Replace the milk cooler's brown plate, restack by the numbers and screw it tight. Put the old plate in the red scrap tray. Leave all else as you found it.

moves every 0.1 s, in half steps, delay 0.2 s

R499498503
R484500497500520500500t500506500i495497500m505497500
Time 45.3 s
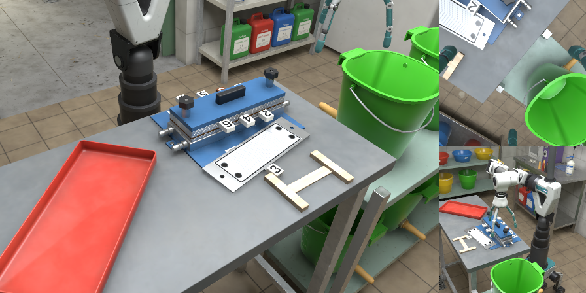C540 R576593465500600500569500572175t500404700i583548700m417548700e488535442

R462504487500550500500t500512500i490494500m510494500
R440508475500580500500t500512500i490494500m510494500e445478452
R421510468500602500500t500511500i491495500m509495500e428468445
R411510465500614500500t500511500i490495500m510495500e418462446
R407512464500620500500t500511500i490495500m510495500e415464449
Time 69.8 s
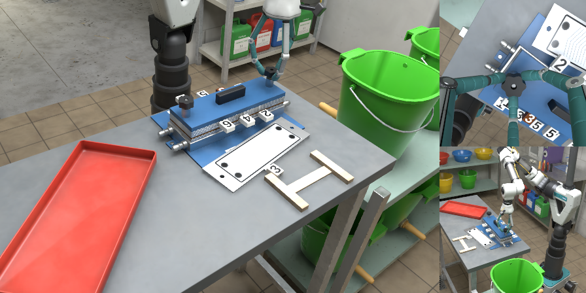C540 R541622471500600500427500431026t500482699i518509700m483511699e458513456

R499496503500408500500
R499496504500374500500m523486490
R497496505500360500500e490548461
R497496503500354500500t500518494i477485490m525487490
R497496503500352500500e490546468
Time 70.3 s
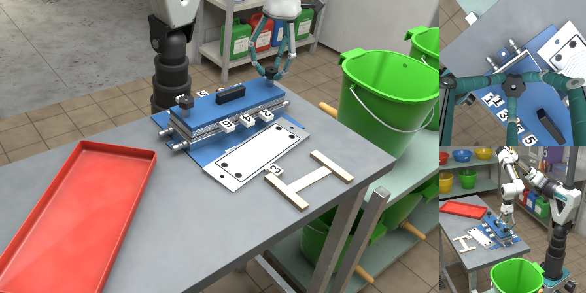C540 R541622472500600500460500408025t500483699i516511699m482509699e457517453

R499496503500352500500
R498496501500352500500e494544473
R498496501500352500500
R500496500500352500500e495540476
R501496502500352500500
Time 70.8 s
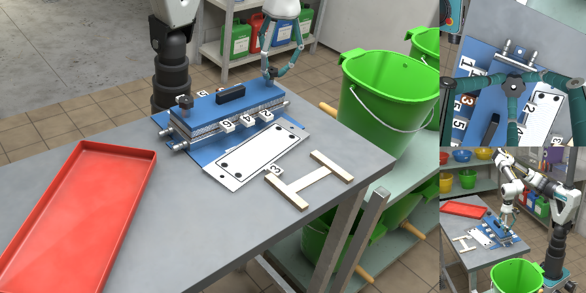C540 R541622472500600500558500419025t500483699i516510699m482510699e456526447

R501496502500352500500e498538480
R501496502500352500500
R503496501500352500500e497534482
R503496501500352500500m526487490
R503496503500352500500e498530486
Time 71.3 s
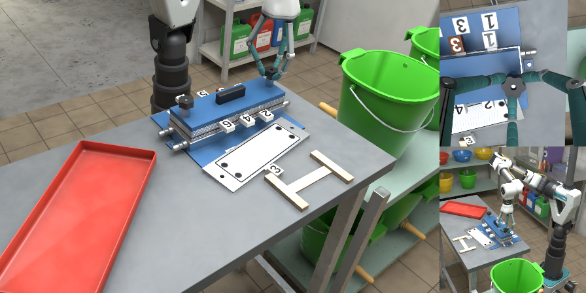C540 R541622471500600500600500510025t500483699i516510699m482509699e455534442

R503496503500352500500
R503496503500352500500
R503496503500352500500e498530488
R504496505500352500500
R502496506500352500500
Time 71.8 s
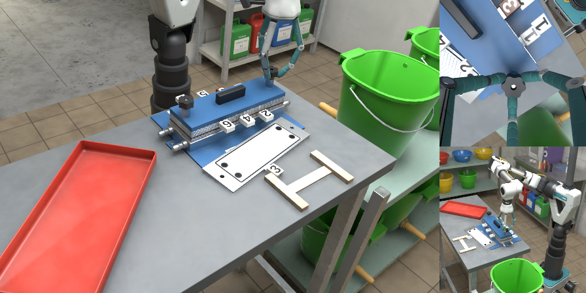C540 R541622471500600500542500591025t500483699i517510699m482510699e456541439

R502496506500352500500e499528490
R502496506500352500500
R502496506500352500500e498522492
R500496506500352500500
R500496506500360500500t500514496i482489494m519490493
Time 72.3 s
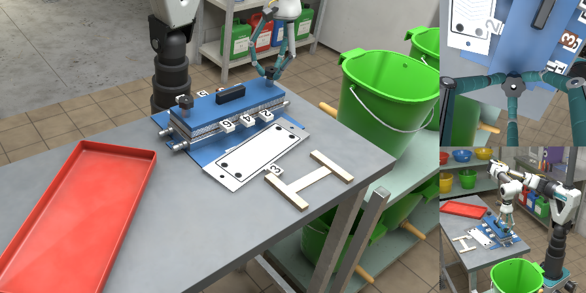C540 R541622471500600500442500582025t500483699i517510699m483510699e456546437

R500496506500400500500t500505499i494496498m507497498
Rt500499500i501500500m499500500
R499496504500486500500t500499500i501501500m499501500
R499496504500514500500t500498500i501501500m498501500e496494501
R499498503500560500500t500498500i501501500m498501500
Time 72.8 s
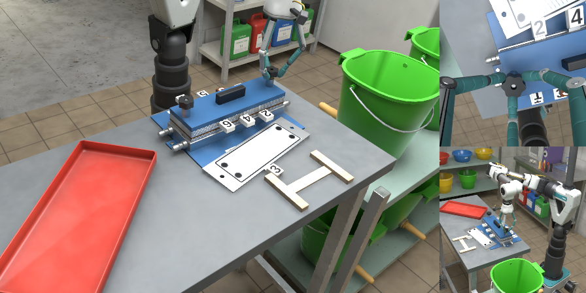C540 R541622471500600500401500512027t500482699i518510700m482510699e457551436

R501498502500604500500t500494500i504503500m495503500e491478505
R499498503500636500500t500492500i506504500m495503500
R499498503500648500500i504503500
R499498503498652501500i502501500e494478506
R499498503498654501500m499501500
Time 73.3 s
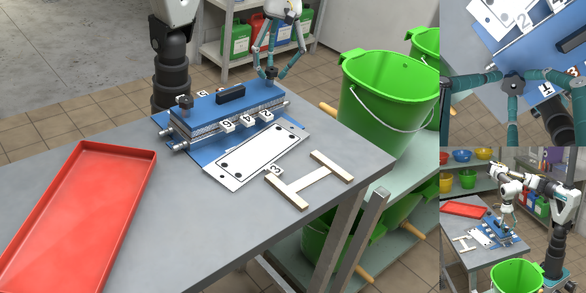C540 R541622471500600500416500554039t500475700i523513700m477513699e457548437

R499498503500656500500e492472509
R499498503500656500500
R499496503500656500500e490470509
R499498503500654500500
R499496503500654500500e493468513
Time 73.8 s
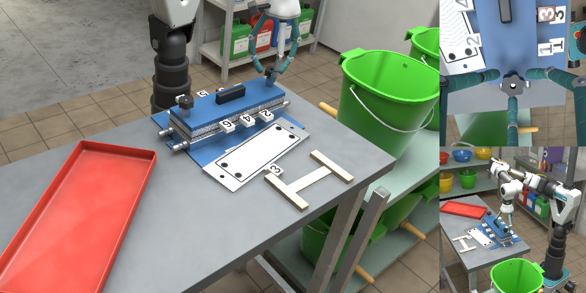C540 R541622471500600500509500600045t500472700i525515700m475514700e456542439

R499498504500654500500
R499498504500656500500e494466514
R500498506500656500500
R499498504500656500500e497464518
R499498504500654500500
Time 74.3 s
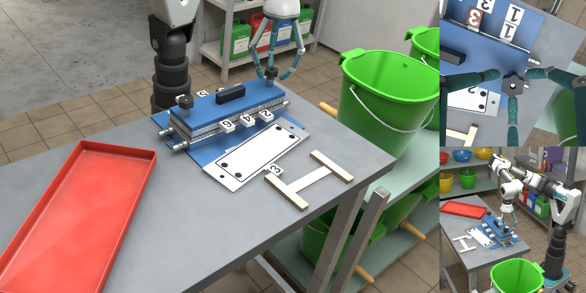C540 R541622471500600500593500538045t500472700i525515700m475515700e455536441

R501496504500654500500e498462520
R501498504500654500500
R501498504500656500500e501462523
R501498504500656500500
R501496502500656500500e503456530
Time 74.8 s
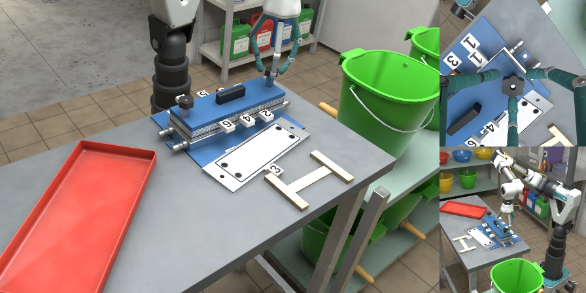C540 R541622472500600500576500435045t500472700i525515700m475515700e456528446

R501496504500656500500t500503500i497498500m502499500
R501496502500654500500t500508500i492495500m507496500
R501498502498646501500t500512500i489493500m510494500e507454536
R501498502498606501500t500511500i490494500m510494500
R501498504498560501500t500501499i496498498m502499499
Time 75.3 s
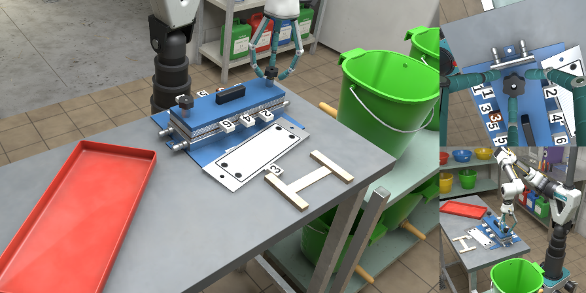C540 R541622472500600500476500403039t500475700i522513700m477513700e457519452

Rt500505497i489495495m509494496
Rt500510495i482492492m515490493
Rm514490494
Rt500509497i483494494
R499496503500474500500t500510497i481493494m515489494
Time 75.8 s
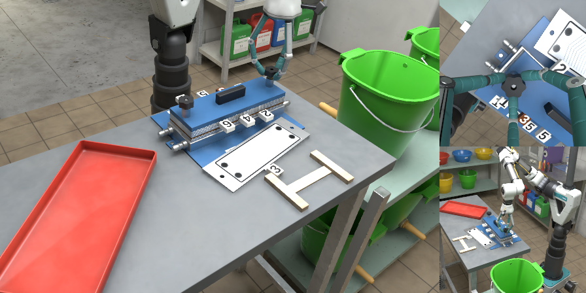C540 R541622471500600500435500424026t500482698i518509699m483511699e458514456

R499496504500428500500i481493493m516489493
R499496504500386500500e487542464
R497496505500362500500t500511496i481490492m519490492
R497494503500352500500t500513495i479488491m522489491e487546464
R497496503500350500500t500510497i483490494m519491494
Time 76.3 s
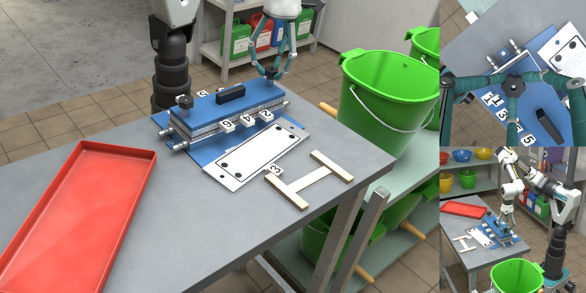C540 R541622471500600500461500408026t500482698i516510699m481509699e457518453

R497496503500348500500m519491493e490546468
R499496503500348500500t500511497i482490493m520491493
R498496501500348500500t500510497i483491493m519492493e492544473
R498496501500348500500
R500494500500350500500i483491494e495540478
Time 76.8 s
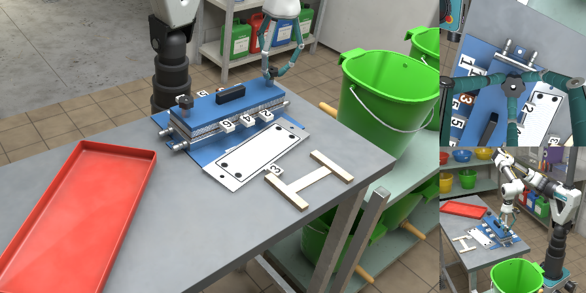C540 R541622472500600500561500421026t500482698i517510699m482509699e456527446

R501494502500350500500
R501494502500348500500e498538482
R501496502500348500500t500513496i480490492m521490492
R503496501500348500500t500510497i483492494m518492494e502532487
R503496501500348500500
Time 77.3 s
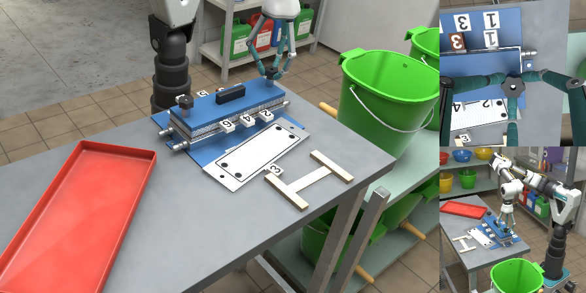C540 R541622471500600500599500515026t500482698i517509699m482510699e455535442

R503494503500348500500t500512496i480490492m521491492e498528488
R503496503500348500500t500515495i477488491m524489491
R503496503500348500500t500517494i474487489m527488489e501528489
R503496503499348498500
R504494505499348498500m526488489
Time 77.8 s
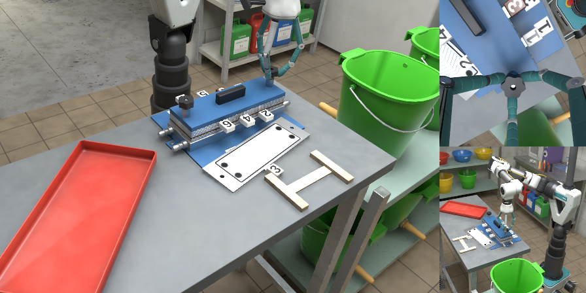C540 R541622471500600501534499594025t500482698i517509699m482509698e455541439

R502494506499348498500m526487489e501528491
R502494506498348501500
R502494506498348501500
R502494506500374500500e500522494
R500492506500420500500
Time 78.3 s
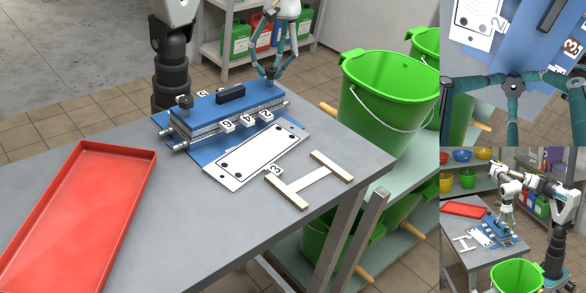C540 R541622471500600500434500575025t500482698i517509699m483510698e456547437

R499494504
R499494504t500512496i477490491m522488491
Rt500509498i481492493m518491493
hold
hold
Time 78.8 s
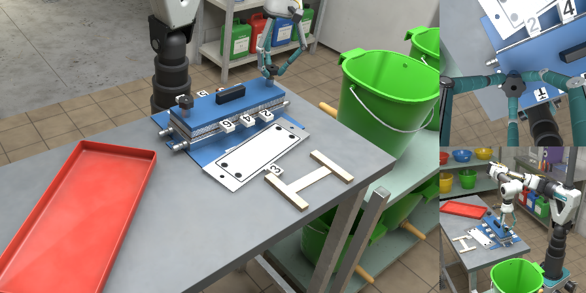C540 R541621471500600500404500528025t500483697i517509699m483510698e457549437

R499480504
R499460504
R500440508
R501434516
R502458541e509474510
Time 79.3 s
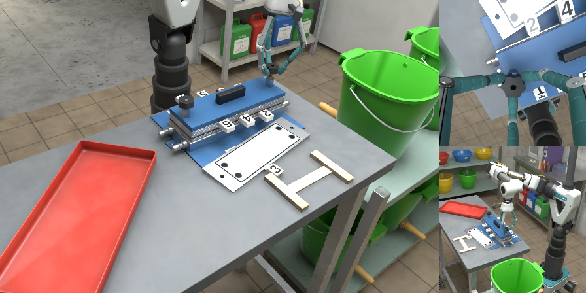C540 R541619471500600500404500528026t500482698i517509699m483510698e457548437

R505490570i481493493m518491493e526482511
R506522594e539490511
R508546606e554504510
R508564606e557512509
R508576600e557520507
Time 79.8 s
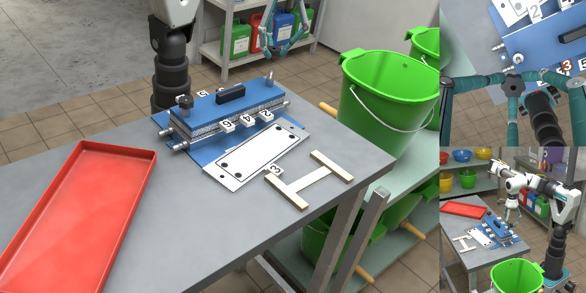C540 R542612480500600500404500528026t500482698i517509699m482510698e461543439

R505590582e554532506
R503600562e546546500
R502594539e532548494
R499578523e519546494
R497550511e507528496
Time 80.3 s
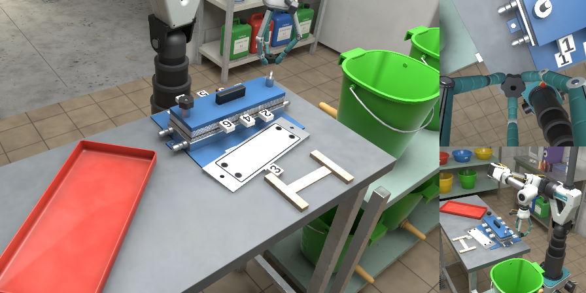C540 R544629498500600499404500528026t500482698i517510699m482510698e474547441

Re496516493
hold
hold
hold
hold
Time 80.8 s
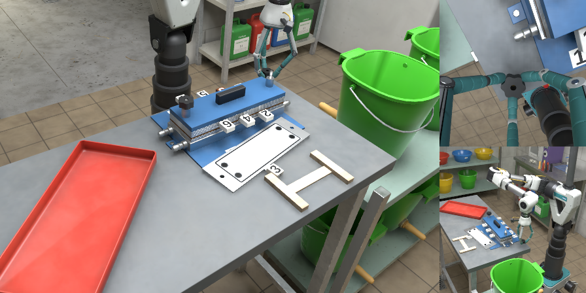C540 R544639501500600500404500528026t500482698i517510699m482510698e477553441

R501516502
R501532502
R501540502
R501532502t500507498i486495496m514493495
R499518504t500502500i495498499m505498499
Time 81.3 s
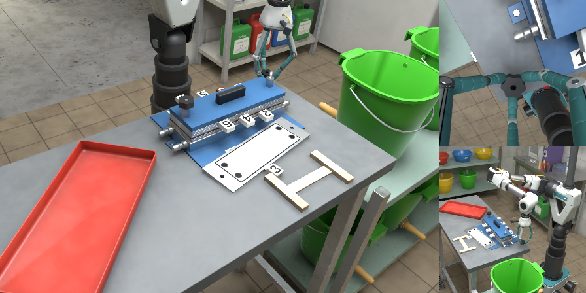C540 R544641501500600500404500528026t500482698i517510699m482510698e477554441

R499508504t500499500i501500500m499500500
Rt500499500i501501500m499501500
Rt500498500i501501500m499501500
Rt500498500i502501500m498501500
Rt500496500i503502500m497502500
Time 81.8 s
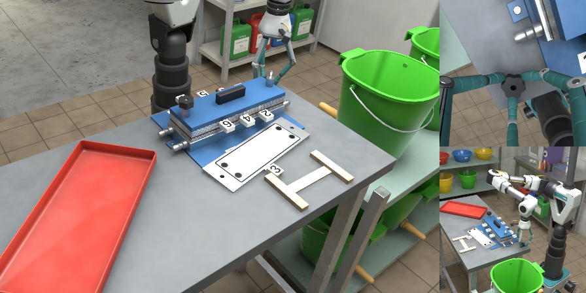C540 R544646501500600500404500528029t500481698i519510699m481511699e478557440

Ri504502500
R501498502i504502500m499500500
Ri503502500
hold
Ri500501500
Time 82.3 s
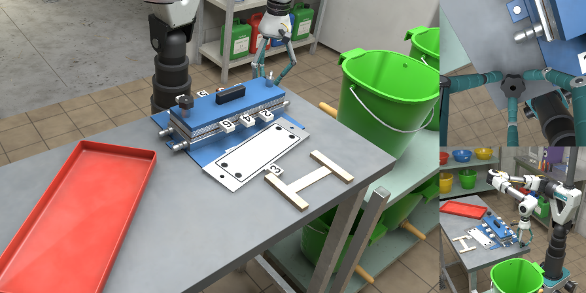C540 R544646501500600500404500528037t500476698i522512699m478513699e478557440

Ri499499500
hold
Rt500499500i500499500m500501500
Rt500498501i501501501m499501501
Rt500497501
R499482503
R499452503i501501500m499501500
R501416496t500504500i496498500m504498500
R499390484t500505499i492495498m508496498e468442504
R497390471500522500500t500501500i498499500m502499500e457438503
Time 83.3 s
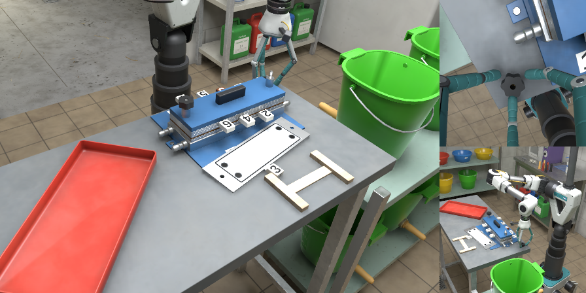C540 R544644501500600500404500528041t500473699i523514700m477513700e477556440

R497408465500560500500t500503500i496498499m504498499e452444500
R497434463500596500500t500511497i488493496m512493496e457452503
R498450461500616500500t500501500i498499500m502498500e461460504
R497458457501624502500t500498501i504502501m496502501e461466502
R496462453501624502500e461470502
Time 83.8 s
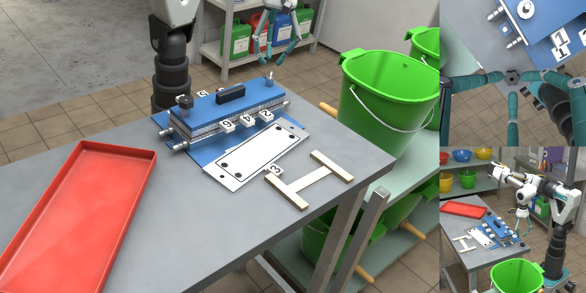C540 R543625495500600500414500551024t500480699i515509698m485509698e470544441

R495466449500626500500i504502501e459472502
R494470447500624500500m499501501e459474502
R495470445498626501500e459474502
R497470442498626501500e461474504
R495476445498624501500e466474506
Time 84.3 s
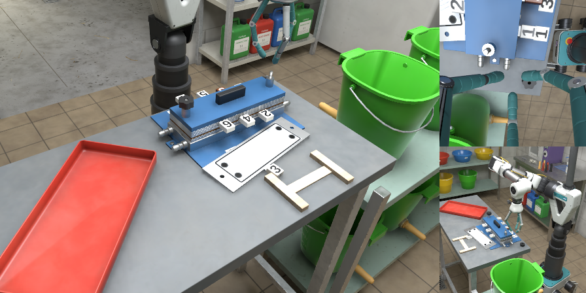C540 R542617485500600500485500599031t500478699i519511699m481511699e462537442

R497482449500624500500e468478506
R496500459500602500500e478488503
R498526473500564500500
R498538486
R501530496
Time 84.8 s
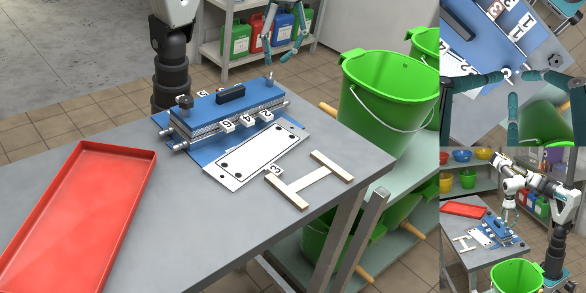C540 R541613473500600500566499575031t500478699i519511699m481511700e455532443

hold
hold
hold
R499518503
R496536501498502501500t500503500i498499500m503498500
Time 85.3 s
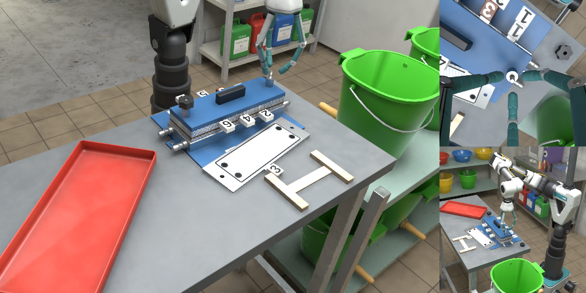C540 R541619471500600500575500567031t500478699i519511699m481511700e455534442

R496548501t500505500i496498500m505497500
R499546503t500505500
R499530504500500500500t500505500i496498500m505497500
R499516504t500505500i496498500m505497500
Rt500505500i496498500m505497500
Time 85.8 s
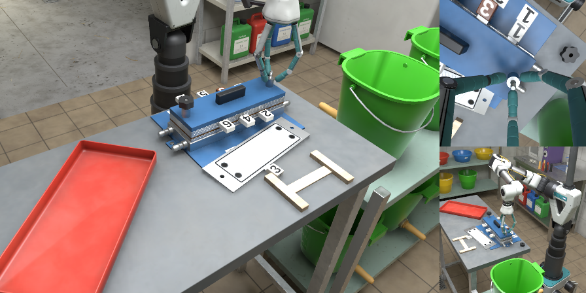C540 R541625471500600500575500566022t500483699i516509699m485509700e456537441

Rt500500499i496498500m501500499
Rt500504498i496497498m506497497
Rt500508497i491494496m512494495
R501498502t500510497i490494496m513493495
hold
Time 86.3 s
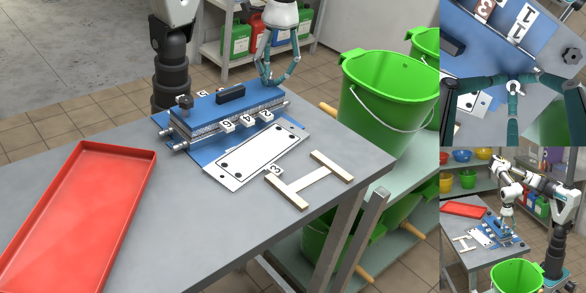C540 R541627471500600500575500566016t500486699i513508700m487507700e456538441

R501490504m512494496e494494502
R501478504t500508498e493488504
R501458504i490494496e492482507
R499440504e488478508
R499422504e487470512
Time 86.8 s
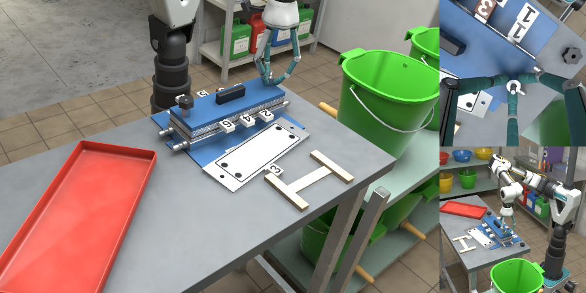C540 R541627471500600500575500566014t500487699i513507699m489506699e456537441

R501412504
R515418514t500509497i488493495m513493495
R535438531t500510496i486492494m515492494
R559476549t500512496i485491494m516492494
R575518560t500509497i487492495m514493495e585494524
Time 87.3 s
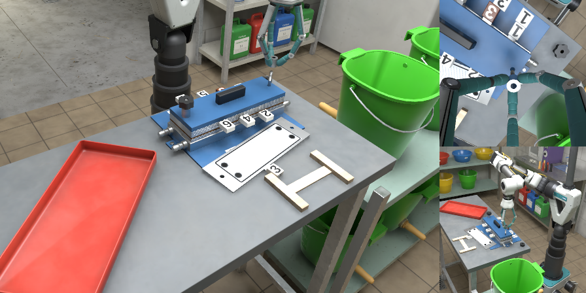C540 R542612471500600500575500566014t500487699i513507699m489506699e455531444

R579554565t500507498i489493496m512494496e595510521
R574580561e591522517
R560598552e580538508
R546610540e568548502
R529608526e552548498
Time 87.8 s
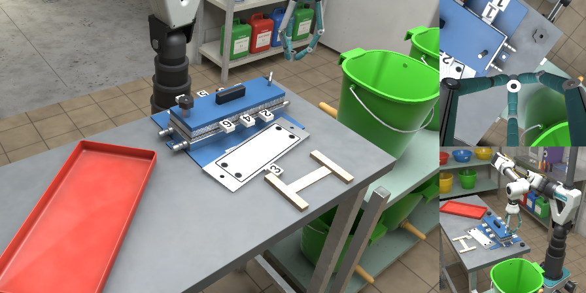C540 R555616482499600500575501566014t500487699i513507699m489506699e472530449

R516596516i489494496
R507568508t500509497i487493495m513494495
R502538506t500507498i489494496m512495496
hold
hold
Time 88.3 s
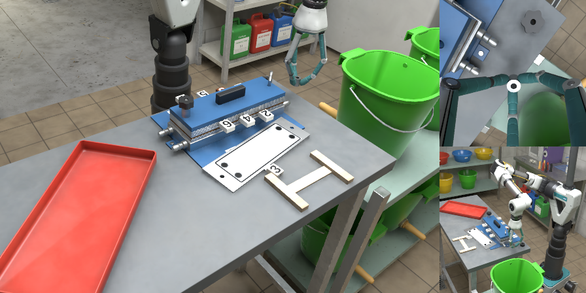C540 R562636487499600500575501566014t500487699i513507699m489506699e483538449

hold
hold
R500516500
R500532500
R500538500
R501530502t500505498i491495497m509496497
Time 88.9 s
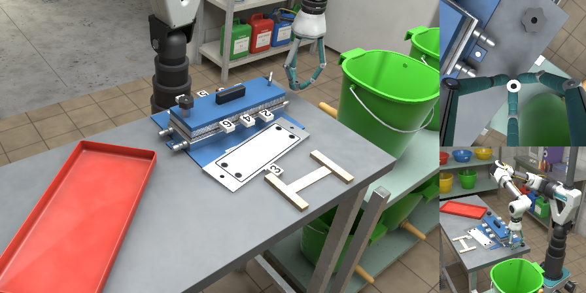C540 R562639487500600500575500566014t500487699i513507699m489507700e483539448

R499518503t500502499i497498499m503499499
Rt500499500i501500500m499500500
R499502503t500499500i501501500m499501500
Rt500498500i501501500m498501500
Rt500498500i502501500m498501500
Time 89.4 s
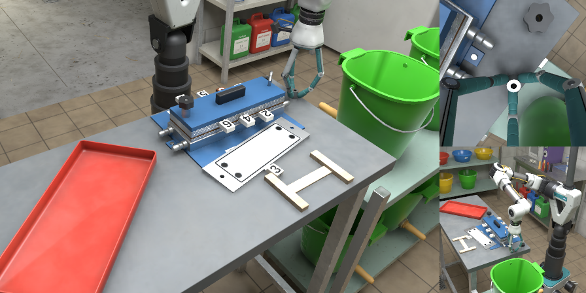C540 R562645487500600500575500566016t500486699i514508699m488507700e484543448

Rt500494500i505503500m494503500
Rt500494500
Ri503501500
hold
hold
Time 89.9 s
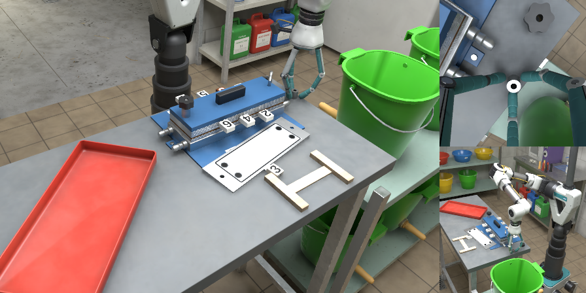C540 R562645487500600500575500566028t500480699i518511700m483510700e485543448

hold
R499464503t500494501i505503500m495503500e490482503
R498430501t500493501m494504500e481464506
R490392495m495503500e464450505
R479376488500504500500t500498500e451446503
R463378474500520500500e432446498
R446388462500542500500i500501500
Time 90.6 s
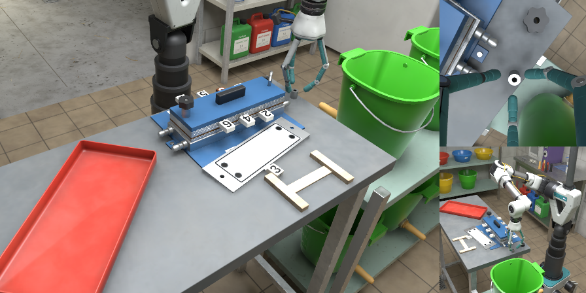C540 R562637486500600500575500566042t500472700i524513700m476514700e482538448

R433410452500574500500
R422428445500600500500e400458494
R411450436501618502500e391464494
R402464428501626502500e381472495
R394476422501626502500e377486495
